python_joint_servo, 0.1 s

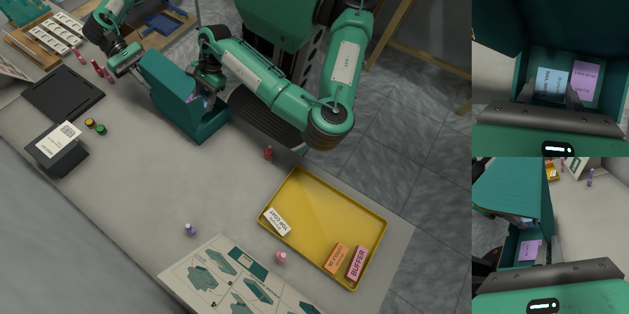R joints 65 46 -58 100 -64 64 -48, 592 -100 134, -2 85 -53, 100 3 0, 6. L joints 88 26 -86 121 68 -95 92, 506 34 81, 38 -1 -93, -2 -100 0, 53. Torso joints 461. Base. Camera 832 481 752, -33 -31 -89, -67 74 -1
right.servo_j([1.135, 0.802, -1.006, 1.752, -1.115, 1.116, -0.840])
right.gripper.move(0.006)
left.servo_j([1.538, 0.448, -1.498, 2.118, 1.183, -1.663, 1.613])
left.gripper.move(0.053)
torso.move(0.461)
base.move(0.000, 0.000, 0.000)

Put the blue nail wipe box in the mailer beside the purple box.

right.servo_j([1.135, 0.803, -1.007, 1.751, -1.116, 1.118, -0.841])
right.gripper.move(0.000)
left.servo_j([1.498, 0.451, -1.556, 2.101, 1.112, -1.610, 1.613])
left.gripper.move(0.049)
